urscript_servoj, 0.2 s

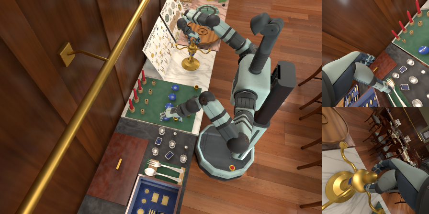R joints 122 8 -38 61 -83 -90 -149, 451 -393 228, 0 1 -100, -95 -30 0, 42, tips 12 12 105, 20 66 105, 5 67 105, -8 34 55. L joints 170 70 47 115 84 -11 -50, 424 368 355, 0 0 -100, -100 -1 0, 81, tips 13 10 103, 18 -89 104, 3 -89 105, -11 -90 102. Torso joints 716. Base. Camera 295 947 1344, 17 -53 -83, -96 -27 -2
servoj([2.1245, 0.1476, -0.6695, 1.0597, -1.4518, -1.5745, -2.6023]) # right
rq_move(124) # right
set_thumb([0.012, 0.012, 0.105]) # right
set_index([0.020, 0.066, 0.105]) # right
set_middle([0.005, 0.067, 0.105]) # right
set_ring([-0.008, 0.034, 0.055]) # right
servoj([2.9733, 1.2270, 0.8270, 1.9999, 1.4581, -0.1978, -0.8753]) # left
rq_move(0) # left
set_thumb([0.013, 0.010, 0.103]) # left
set_index([0.018, -0.089, 0.104]) # left
set_middle([0.003, -0.089, 0.105]) # left
set_ring([-0.011, -0.090, 0.102]) # left
set_torso([0.716])
set_base([0.000, 0.000, 0.0000])

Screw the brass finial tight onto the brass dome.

servoj([2.1167, 0.1209, -0.7191, 1.0619, -1.4641, -1.5360, -2.6384]) # right
set_middle([0.005, 0.066, 0.105]) # right
servoj([2.9732, 1.2258, 0.8277, 2.0012, 1.4577, -0.1983, -0.8731]) # left
set_base([0.000, 0.000, 0.0004])
